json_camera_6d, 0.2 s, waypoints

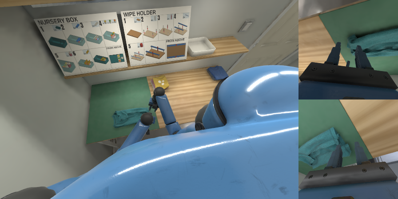R 30 83 852, -17 59 79, 97 25 2, 36. L 1 157 801, 6 19 98, -98 -19 10, 41. Base. Camera 856, 0 -49 -87
{"right": {"position": [0.030, 0.083, 0.852], "rotation": [0.181, -0.767, 0.616, 0.969, 0.246, 0.022], "gripper": 0.036}, "left": {"position": [0.001, 0.157, 0.801], "rotation": [-0.203, 0.964, -0.172, -0.977, -0.188, 0.100], "gripper": 0.041}, "base": [0.000, 0.000, 0.000]}

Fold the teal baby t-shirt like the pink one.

{"right": {"position": [0.030, 0.082, 0.853], "rotation": [0.181, -0.766, 0.617, 0.969, 0.246, 0.022], "gripper": 0.036}, "left": {"position": [0.001, 0.157, 0.801], "rotation": [-0.203, 0.964, -0.173, -0.977, -0.187, 0.101], "gripper": 0.041}, "base": [-0.006, -0.041, 0.114]}
